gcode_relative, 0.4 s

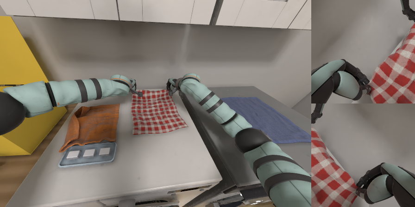R 771 -181 139, 40 7 -92, 90 16 40, 0, tips 13 37 102, 18 48 104, 3 47 103. L 770 31 138, 39 -7 -92, -91 16 -39, 0, tips 13 -35 103, 18 -46 105, 3 -46 104. Base. Head -8 22. Camera 248 -13 472, 76 -13 -64, -13 -99 4

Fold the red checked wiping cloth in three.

T1 G91 G1 X-21.4 Y0.0 Z11.3 A0.3 B-1.4 C-0.1 S0.0
T2 G91 G1 X-22.4 Y0.2 Z11.2 A-0.7 B-1.7 C0.0 S0.0
